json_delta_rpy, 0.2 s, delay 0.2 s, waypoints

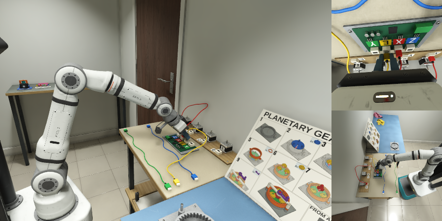R 617 -235 47, 60 -18 -78, 29 96 0, 17. Camera -80 -744 495, 68 64 -35, 70 -72 4

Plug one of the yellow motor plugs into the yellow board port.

{"arm": {"position": {"x": 0.0, "y": 0.3, "z": -14.1}, "rotation": {"roll": 0.1, "pitch": 0.2, "yaw": 0.0}, "grip": 0.00}}
